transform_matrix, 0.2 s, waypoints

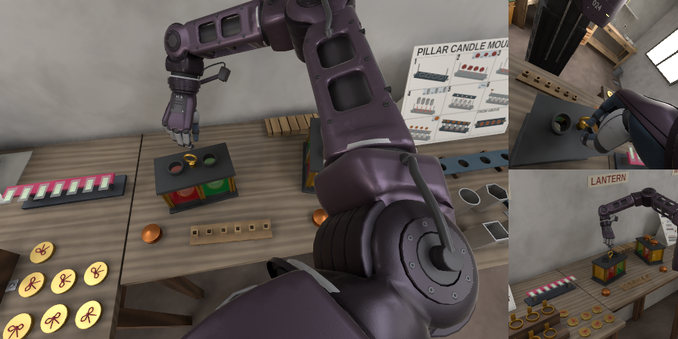R 470 -165 181, 0 0 -100, -60 80 0, 5, tips 13 25 104, 13 50 104, 5 37 62, -9 34 55, -18 33 50. Base. Head -40 55. Camera 106 -49 579, 44 -37 -82, -64 -77 0
matrix: -0.802 -0.597 0.002 0.470 -0.597 0.802 -0.002 -0.165 0.000 -0.002 -1.000 0.181; gripper: 0.005; thumb: 0.013 0.025 0.104; index: 0.013 0.050 0.104; middle: 0.005 0.037 0.062; ring: -0.009 0.034 0.055; little: -0.018 0.033 0.050
base: 0.000 0.000 0.000
head: -0.699 0.964

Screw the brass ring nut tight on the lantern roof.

matrix: -0.805 -0.594 -0.002 0.464 -0.594 0.805 -0.004 -0.151 0.004 -0.002 -1.000 0.180; gripper: 0.000; thumb: 0.014 0.038 0.100; index: 0.015 0.039 0.101; middle: 0.005 0.036 0.062; ring: -0.009 0.034 0.054; little: -0.018 0.033 0.049
head: -0.686 0.963
